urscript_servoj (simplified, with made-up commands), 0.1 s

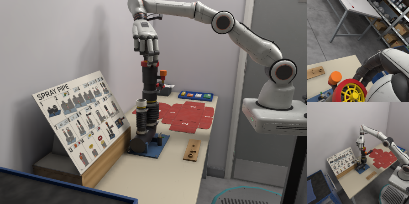R joints 4 47 37 -21 143 -165, 680 70 407, 0 0 -100, -40 92 0, 78, tips 21 11 176, 34 111 178, 9 109 178, -14 57 92, -30 56 83. Torso joints 568. Base. Camera 526 1194 586, 11 -94 -32, -99 -12 1
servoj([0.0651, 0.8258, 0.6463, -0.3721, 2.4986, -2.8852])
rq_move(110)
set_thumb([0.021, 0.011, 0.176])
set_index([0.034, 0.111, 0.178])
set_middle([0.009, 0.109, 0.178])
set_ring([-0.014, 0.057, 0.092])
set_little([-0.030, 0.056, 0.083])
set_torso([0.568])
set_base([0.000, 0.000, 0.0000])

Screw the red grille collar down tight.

servoj([0.0653, 0.8183, 0.6589, -0.3582, 2.4812, -2.8673])
rq_move(140)
set_thumb([0.024, 0.059, 0.168])
set_index([0.032, 0.087, 0.173])
set_middle([0.008, 0.087, 0.171])
set_ring([-0.014, 0.057, 0.088])
set_little([-0.029, 0.057, 0.079])
set_base([0.000, 0.000, 0.0001])
